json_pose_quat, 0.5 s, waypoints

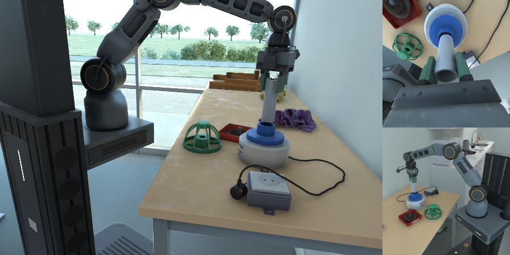R 313 -464 237, 0 0 -100, -5 -100 0, 39. Base. Camera -480 -734 382, 77 55 -33, 59 -81 4
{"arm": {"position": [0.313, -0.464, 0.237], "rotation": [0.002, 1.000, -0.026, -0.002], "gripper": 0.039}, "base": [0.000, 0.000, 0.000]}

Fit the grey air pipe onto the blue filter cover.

{"arm": {"position": [0.312, -0.463, 0.218], "gripper": 0.000}}
